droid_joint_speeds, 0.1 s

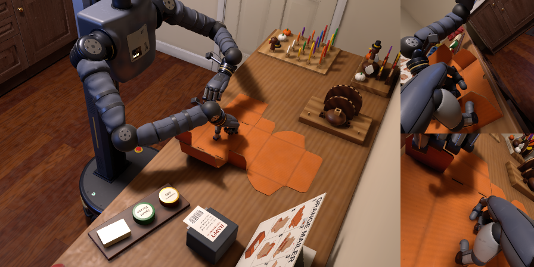R joints 54 26 -62 91 71 -64 -22, 528 -8 -2, 1 1 -100, 27 96 1, 25, tips 16 19 106, 16 75 107, 6 44 74, -10 40 66, -22 39 60. L joints 39 49 -49 116 98 -58 -45, 409 69 54, 1 -33 -94, 1 94 -33, 14, tips 17 -26 107, 17 -67 108, 6 -44 74, -10 -40 66, -21 -39 60. Torso joints 678. Base. Camera 999 -1115 1118, -34 65 -68, 86 51 6

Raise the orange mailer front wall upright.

[0.00, -0.01, 0.00, 0.00, -0.01, 0.00, 0.01, 0.68, 0.000, 0.000, 0.000, 0.000, 0.000, 0.000, 0.000, 0.000, 0.000, 0.000, 0.000, 0.000, 0.000, 0.000, 0.000, 0.03, 0.28, -0.10, 0.45, -0.70, 0.07, 0.36, 0.87, 0.000, 0.000, 0.000, 0.000, 0.000, 0.000, 0.000, 0.000, 0.000, 0.000, 0.000, 0.000, 0.000, 0.000, 0.000, 0.000, 0.000, 0.000, 0.00]
